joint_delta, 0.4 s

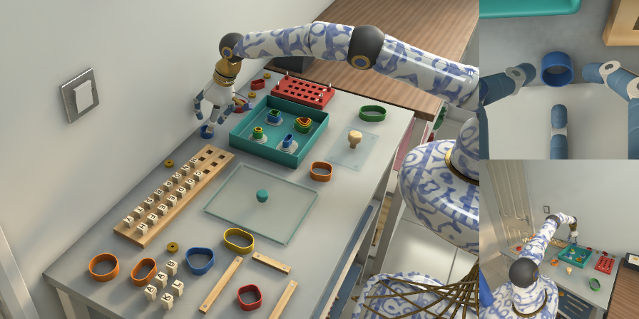R joints -19 66 -22 46 24 55 -57, 754 128 53, 27 5 -96, 50 85 18, 50, tips 0 -33 147, 29 17 147, -28 16 147. Torso joints 561. Base. Camera 128 1099 864, 37 -68 -64, -87 -49 2

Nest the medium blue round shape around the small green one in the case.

R496536450437546541848499t500501500i499499500m500500499 B499500500
